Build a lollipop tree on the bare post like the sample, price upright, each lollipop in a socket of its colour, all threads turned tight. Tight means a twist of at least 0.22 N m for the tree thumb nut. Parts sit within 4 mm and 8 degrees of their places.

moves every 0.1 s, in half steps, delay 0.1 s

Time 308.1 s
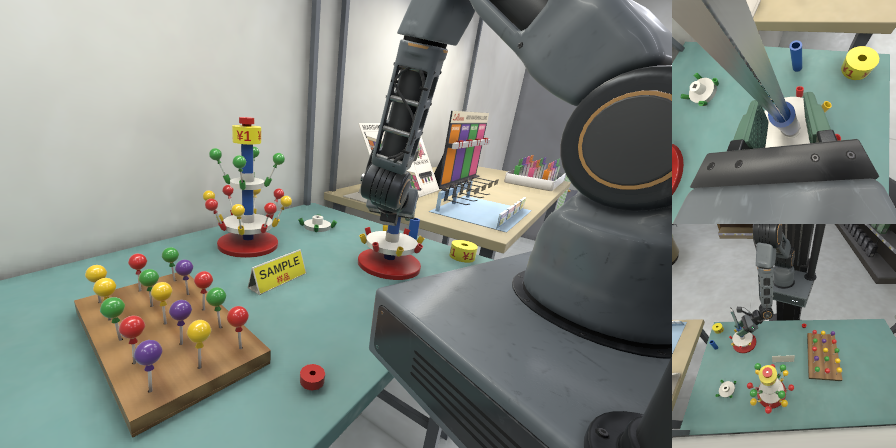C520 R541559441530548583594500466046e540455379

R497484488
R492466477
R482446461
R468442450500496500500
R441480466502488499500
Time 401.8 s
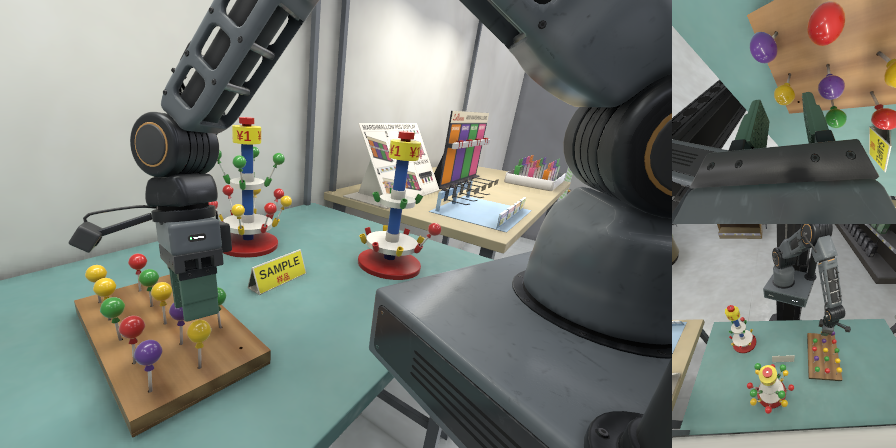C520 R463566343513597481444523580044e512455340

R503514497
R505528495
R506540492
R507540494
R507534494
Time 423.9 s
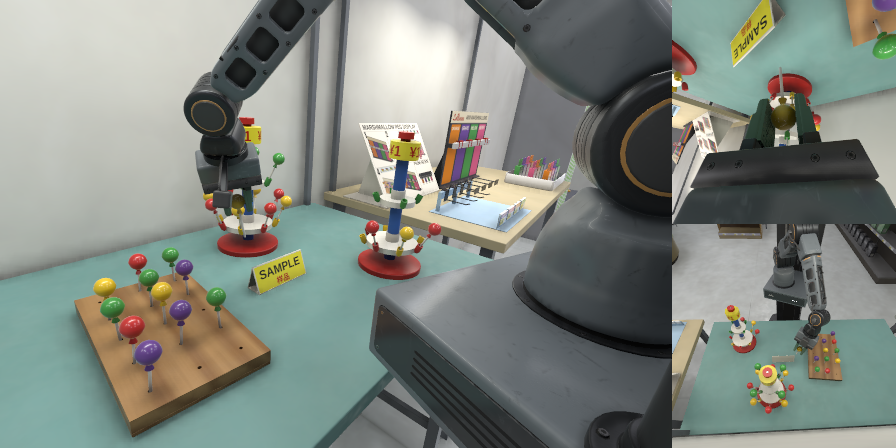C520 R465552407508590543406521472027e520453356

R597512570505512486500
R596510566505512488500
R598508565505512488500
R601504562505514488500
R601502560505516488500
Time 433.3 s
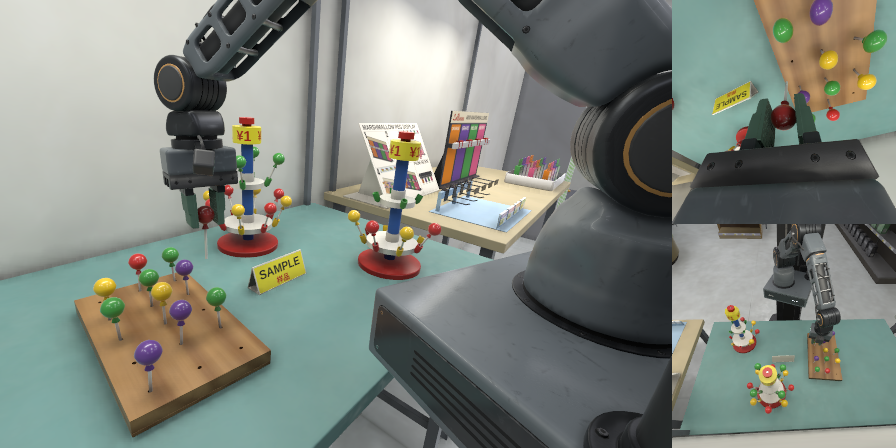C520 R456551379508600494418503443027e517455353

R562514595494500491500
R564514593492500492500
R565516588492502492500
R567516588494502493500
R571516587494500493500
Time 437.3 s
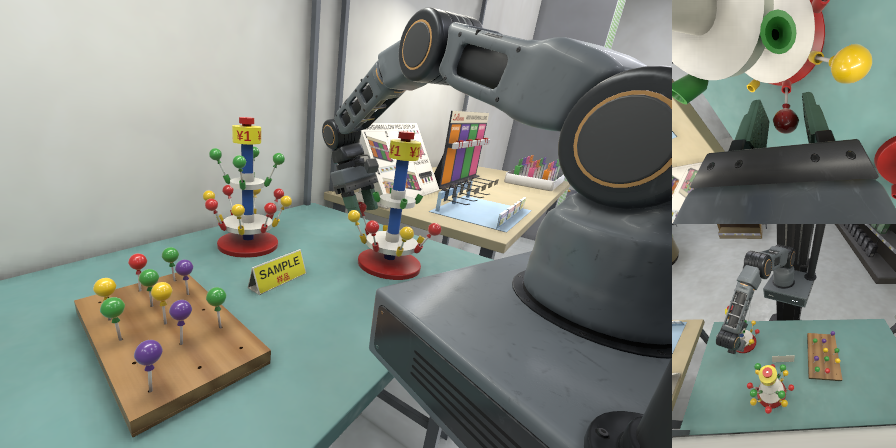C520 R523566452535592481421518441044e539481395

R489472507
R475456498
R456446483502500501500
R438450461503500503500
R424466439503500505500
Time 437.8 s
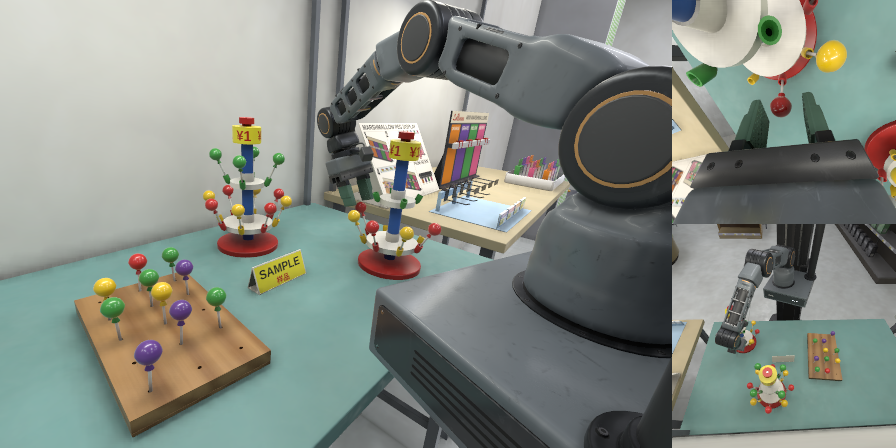C520 R517556451535592482421518442044e536475391

R418486426506500507500
R416496423508500508500
R414502424509500510500
R414506425509500512500
R414510424509500512500
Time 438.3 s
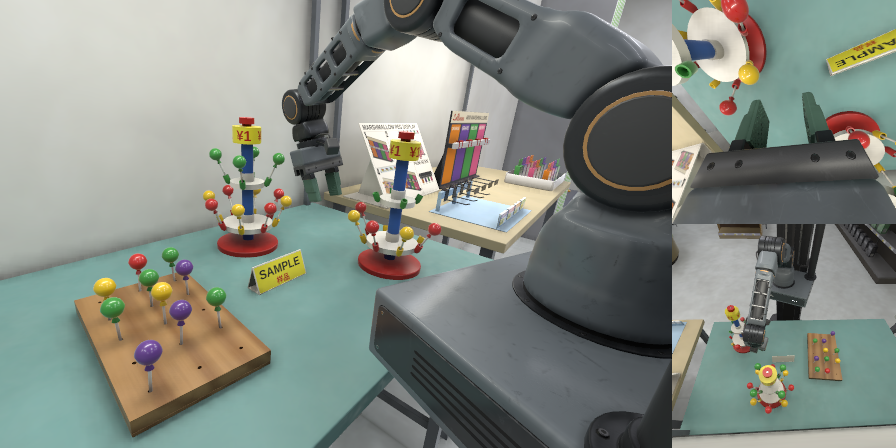C520 R498554434529595488420517442044e530467381

R416512423509498512500
R416514423510498514500
R418514424508500514500
R417516421507500513500
R419514420509500510500
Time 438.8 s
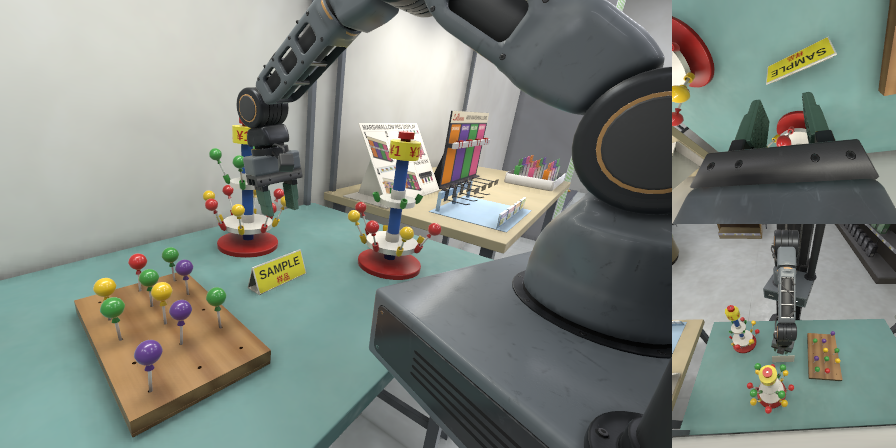C520 R476557414518598497419513443044e521462370

R420514418509500510500
R420512418509498510500
R423512419509498510500
R420510418509498512500
R420508418509498512500
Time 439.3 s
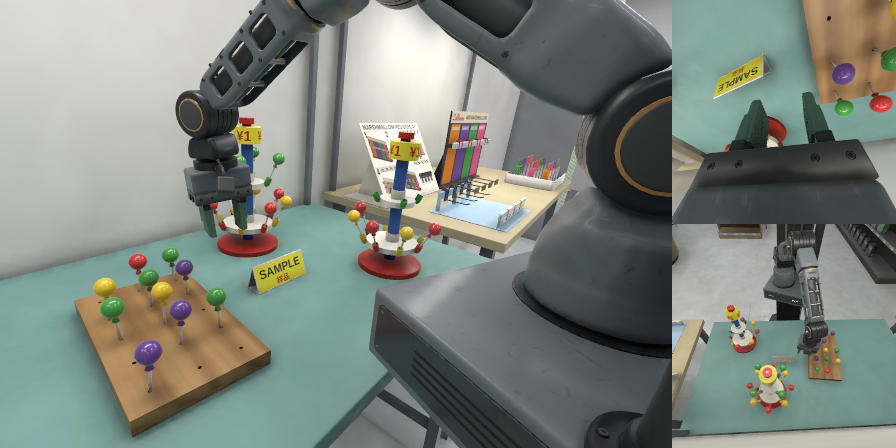C520 R455560393510599505418511443044e513463358

R419506420510498514500
R417506423510498516500
R416508423508498516500
R422510432507500517500
R431514444506500515500
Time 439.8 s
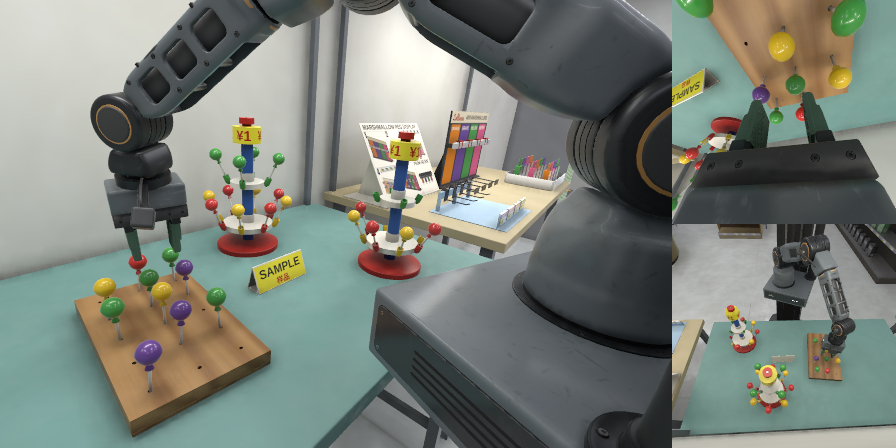C520 R434562372497599514418506443044e505468346

R448516460503500512500
R467518478502500508500
R485514491
R495506497
hold
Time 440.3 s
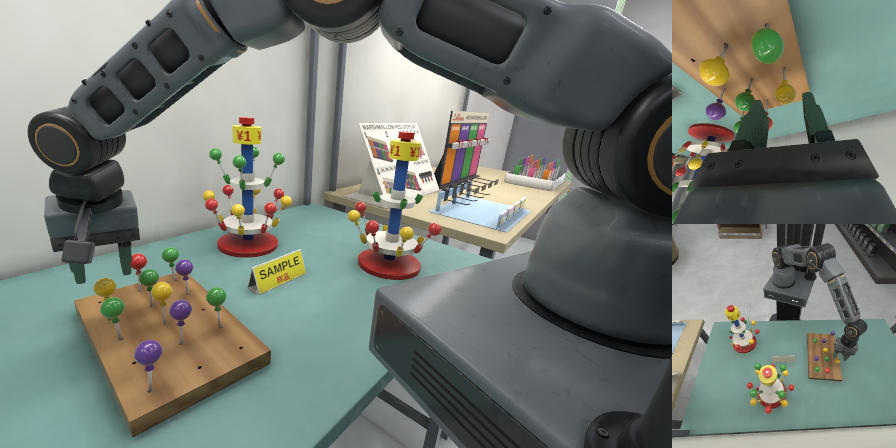C520 R422567362489598517418501443044e500476341

hold
hold
R499510504493500498500
R498520507488500495500
R496536509486500495500
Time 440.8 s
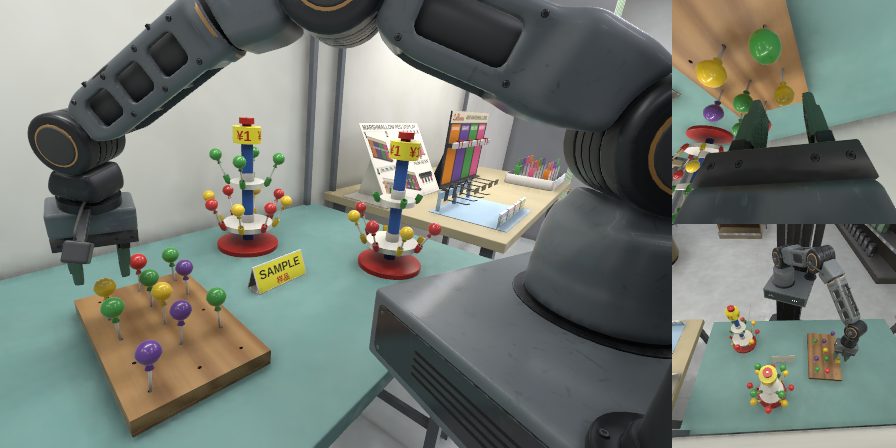C520 R422568363490598514418500443044e500477341

R495542505488500495500
R497540505
R497530503498500499500
R499516502
R500506500
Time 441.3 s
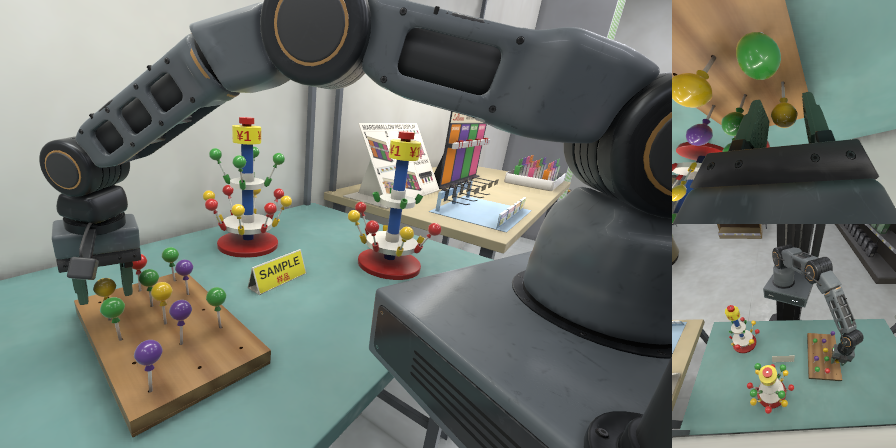C520 R421577364493599508418499443044e497487344

hold
hold
R500500500500500500478
hold
hold
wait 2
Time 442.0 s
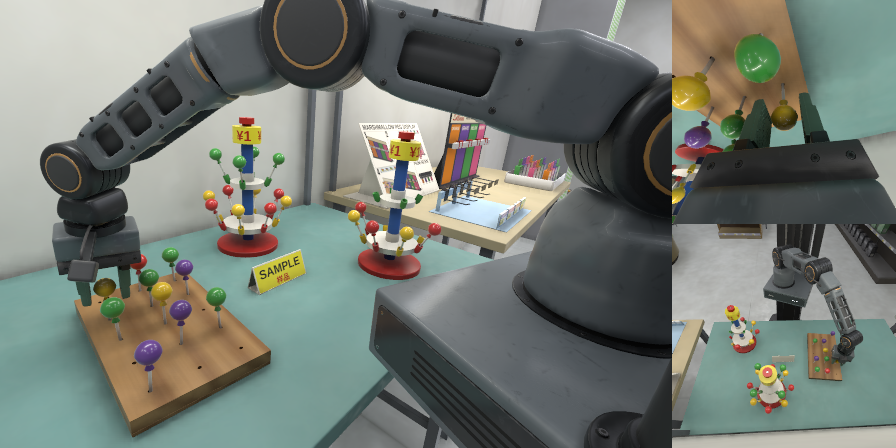C520 R421577364493599508418499443033e497487344

hold
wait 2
R501488502
R499470502
R504444507498496501500
R512422513494492502500
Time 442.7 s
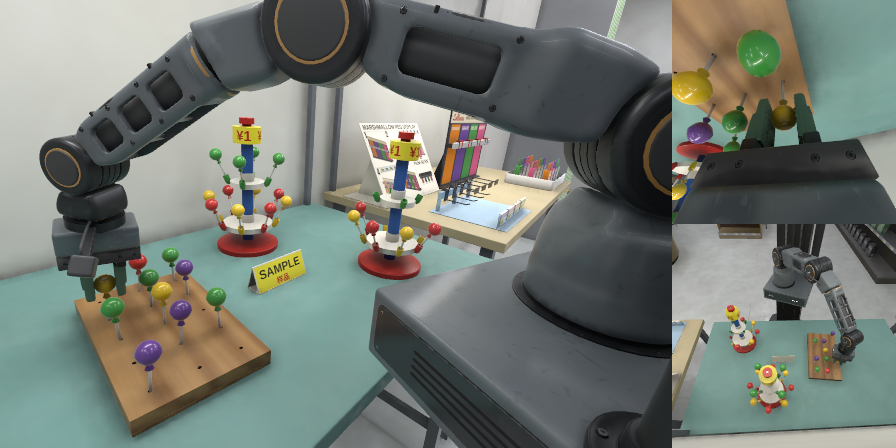C520 R420573364493599508418499443027e498483344

R527408524490488503500
R540408535486484504500
R551416544486482504500
R558424555486482504500
R562432564488484501500
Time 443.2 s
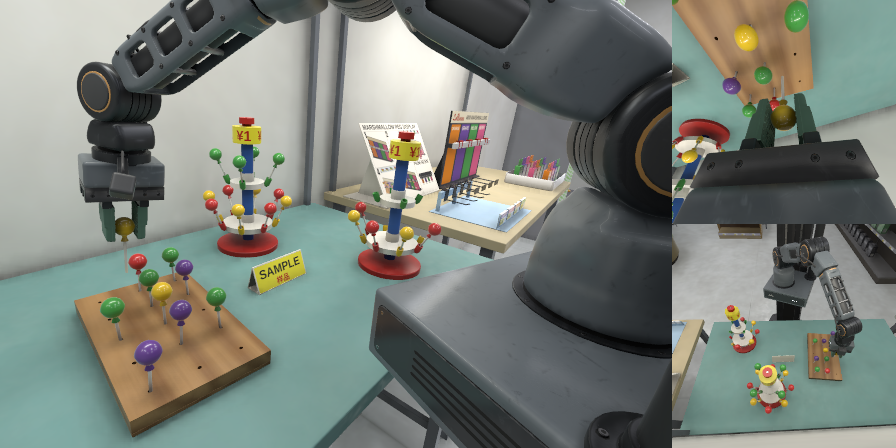C520 R428553371490599498425491434027e506467349

R564440570490484501500
R565448572492486500500
R567452575492486500500
R572458578492488500500
R572466578492488500500
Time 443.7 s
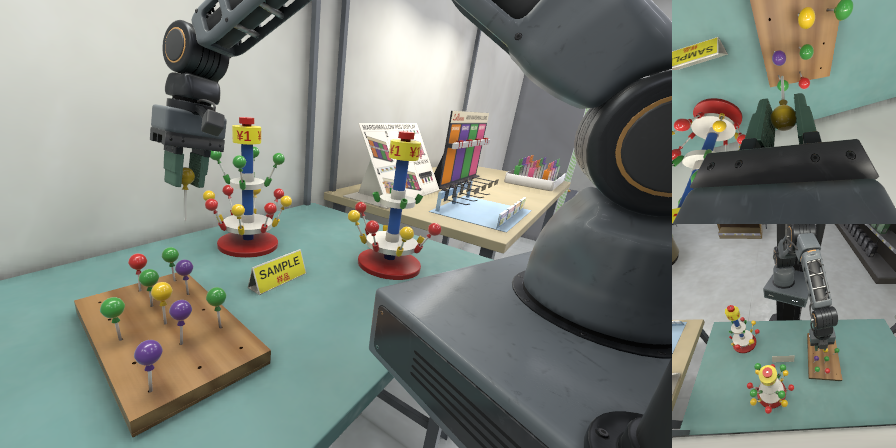C520 R445538389489599487435483426027e518456358

R574472578494488500500
R574474578493488498500
R577478579493490498500
R579482578493490498500
R581488578493490498500
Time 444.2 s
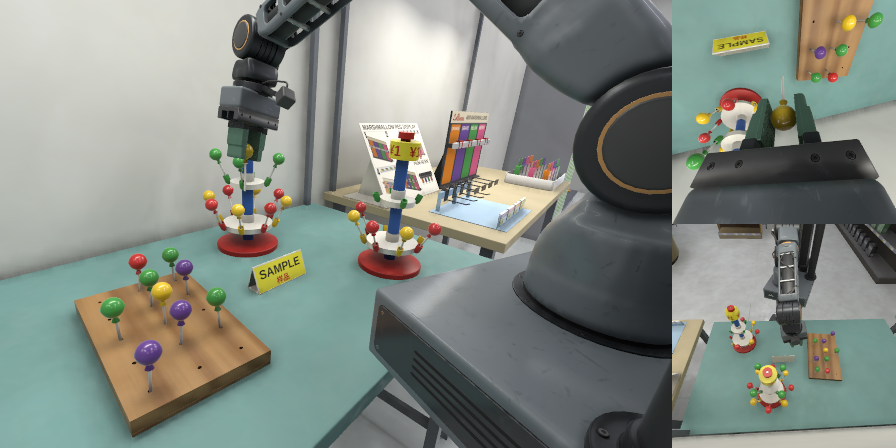C520 R464530410491597479443478421027e528453367

R582492576491488498500
R584498577492488500500
R584502575492488500500
R585506571492488500500
R585510571492488500500
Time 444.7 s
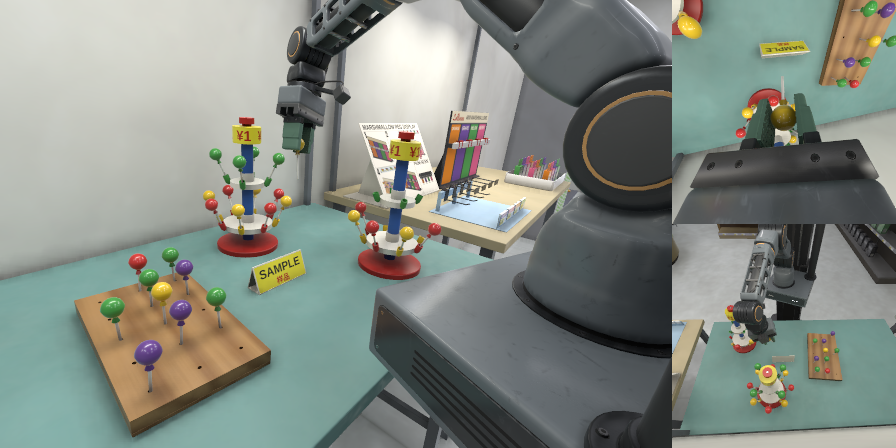C520 R486528430494596471451472417027e536457378

R584516569494490502500
R586524568495488503500
R585528564495488505500
R585534562496486507500
R584542560499486511500
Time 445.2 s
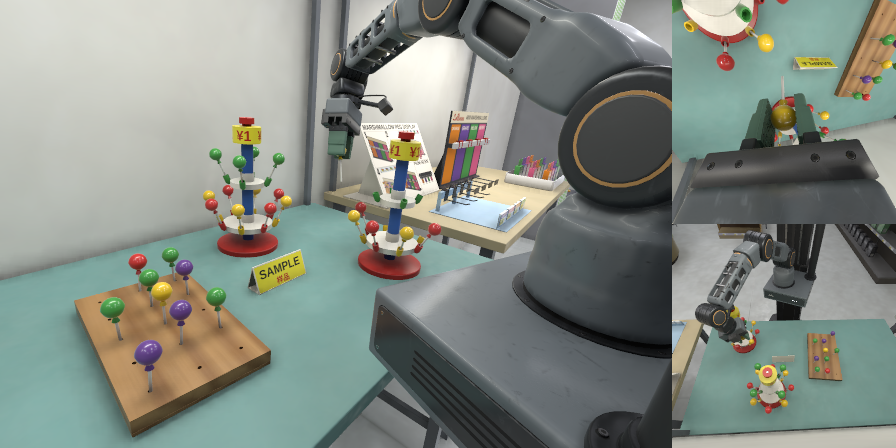C520 R508533447495593464461465415027e544467390

R583550557499486513500
R580556551502486514500
R578564544504486515500
R568568532504486515500
R553562519504490514500
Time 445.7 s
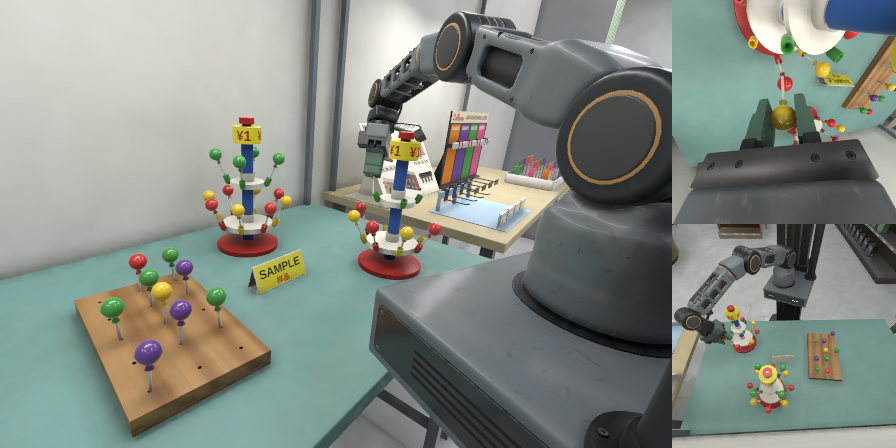C520 R531548462487592463479461410027e556483401

R533552508503492510500
R516536500503496505500
R507522496
R503508497501500502500
hold
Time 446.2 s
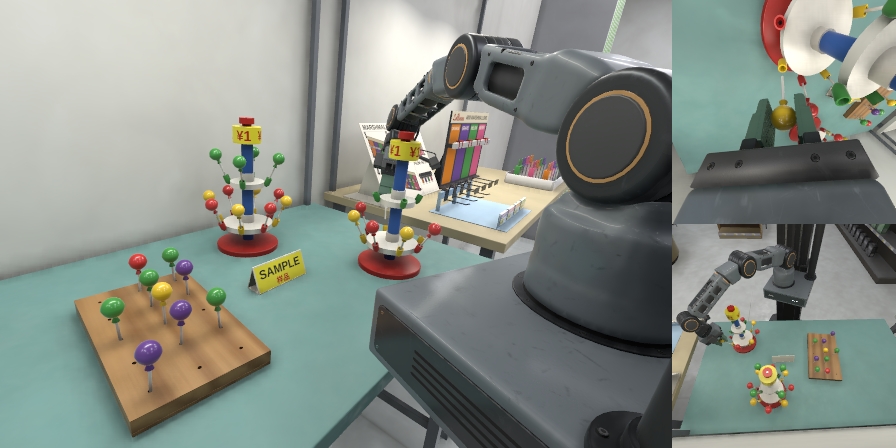C520 R537558464483592464485462409027e559486402

hold
hold
R500510494499500498500
R501520489499498496500
R501526487497498497500
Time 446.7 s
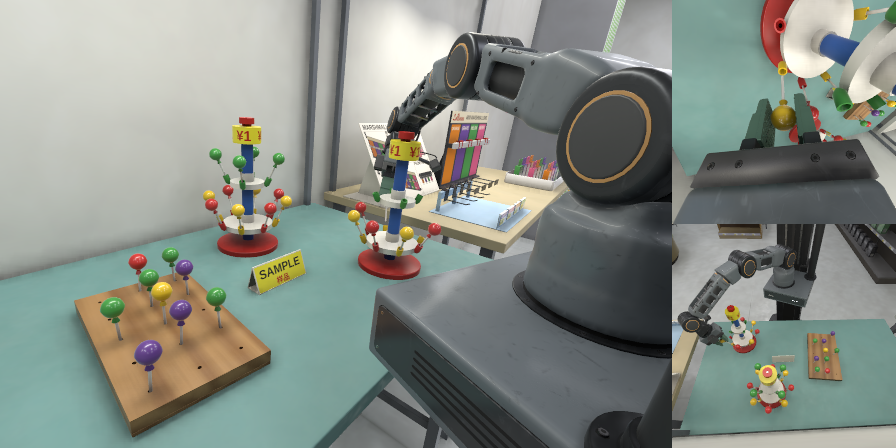C520 R537560463483592464486461409027e560485402

R501526489
R501524489
R502520491
R501510496
R499504498
